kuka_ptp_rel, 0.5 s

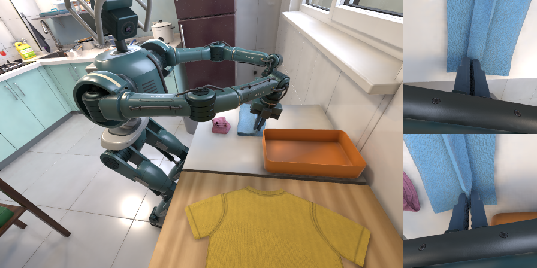R joints 86 -2 -91 41 99 -98 -46, 538 -12 791, -26 0 -96, 96 -3 -26, 6. L joints 86 27 -90 55 -76 96 -64, 549 190 790, -28 -16 -95, -96 8 27, 3. Torso joints 255. Base. Camera 479 -653 1269, -22 75 -62, 97 19 -12

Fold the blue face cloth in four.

R: PTP_REL {A1 -0.07, A2 -2.76, A3 -0.04, A4 -6.26, A5 -0.20, A6 -0.89, A7 -3.48}
R: GRIP(24.0)
L: PTP_REL {A1 0.00, A2 -2.17, A3 -0.01, A4 -4.41, A5 -0.13, A6 0.51, A7 -2.19}
L: GRIP(24.4)
